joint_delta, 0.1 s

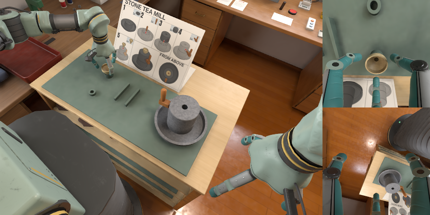R joints 113 70 -84 120 -123 140 91, 360 -354 1127, 0 0 -100, 0 100 0, 142, tips 0 -82 147, 71 41 147, -71 41 147. L joints 67 49 -73 88 -139 107 133, 527 327 852, 0 0 -100, -64 76 0, 75, tips 0 44 146, 40 -23 147, -40 -23 147. Torso joints 377. Base. Camera 156 -251 1525, 45 30 -84, 63 -77 7

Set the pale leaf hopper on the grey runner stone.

L491498502497498491503480t500489500i490506500m510506500 B500500500
